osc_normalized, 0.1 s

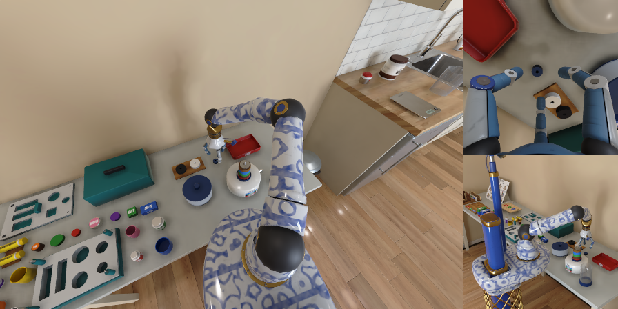R 576 42 90, 1 1 -100, -52 85 0, 66, tips 0 -41 146, 35 20 146, -36 21 146. Base. Head -17 53. Camera 12 130 830, 58 -17 -80, -29 -96 0

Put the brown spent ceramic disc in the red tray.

[-0.089, -0.057, 0.111, 0.001, 0.002, -0.037, 0.06, 0.000, 0.000, 0.000, 0.000, 0.000, 0.000, 0.000, 0.000, 0.000, 0.000, 0.000, 0.000, 0.000, 0.000]
